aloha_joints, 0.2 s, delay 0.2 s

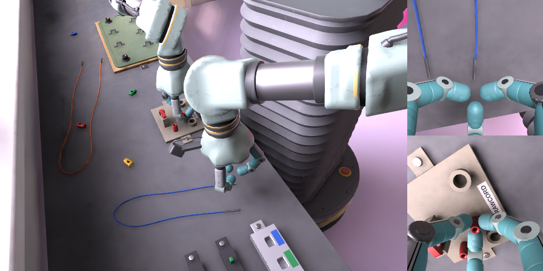R joints 70 33 -84 113 -144 112 125, 432 -127 28, 0 0 -100, -12 99 0, 10, tips 0 -13 146, 11 7 146, -11 7 147. L joints 87 20 -105 89 -119 96 -61, 497 91 35, -9 8 -99, -19 -98 -6, 13, tips 0 14 133, 12 -8 133, -13 -7 133. Torso joints 302. Base. Camera 753 303 527, -44 -50 -74, -68 73 -8
[1.515, 0.345, -1.826, 1.546, -2.071, 1.681, -1.064, 0.09, 0.000, 0.014, 0.133, 0.012, -0.008, 0.133, -0.013, -0.007, 0.133, 1.219, 0.585, -1.468, 1.973, -2.518, 1.948, 2.190, 0.07, 0.000, -0.013, 0.146, 0.011, 0.007, 0.146, -0.011, 0.007, 0.147, 0.302, 0.000, 0.000, 0.000]

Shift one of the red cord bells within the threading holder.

[1.515, 0.345, -1.826, 1.546, -2.071, 1.681, -1.064, 0.09, 0.000, 0.015, 0.133, 0.012, -0.007, 0.133, -0.012, -0.007, 0.133, 1.224, 0.586, -1.467, 1.978, -2.515, 1.953, 2.190, 0.00, 0.000, -0.005, 0.142, 0.001, 0.001, 0.141, 0.000, 0.000, 0.140, 0.302, 0.000, 0.000, 0.000]
